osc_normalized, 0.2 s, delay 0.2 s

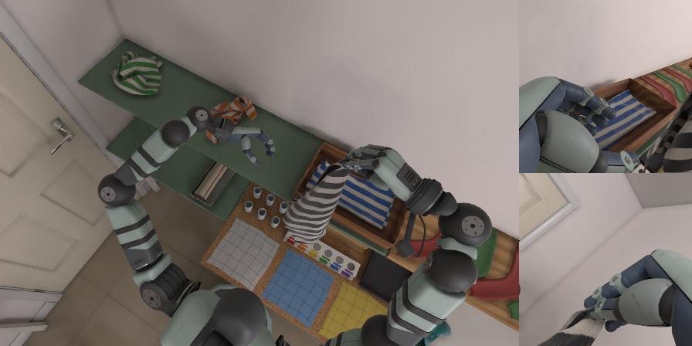R 440 -48 952, 16 76 -63, 12 62 77, 0, tips 10 38 105, 18 40 105, 3 42 107, -11 38 102. L 488 144 707, -32 -81 -50, -93 36 1, 37, tips 13 -15 105, 17 -64 106, 4 -65 105, -11 -65 102. Base. Camera 128 -4 1431, 39 17 -91, 51 -86 6

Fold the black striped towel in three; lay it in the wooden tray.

[-0.003, 0.003, -0.001, -0.001, 0.002, 0.013, 1.00, 0.000, 0.000, 0.000, 0.000, 0.000, 0.000, 0.000, 0.000, 0.000, 0.000, 0.000, 0.000, 0.002, -0.001, -0.003, 0.000, 0.000, 0.000, 0.07, 0.000, 0.000, 0.000, 0.000, 0.000, 0.000, 0.000, 0.000, 0.000, 0.000, 0.000, 0.000, 0.000, 0.000, 0.000]
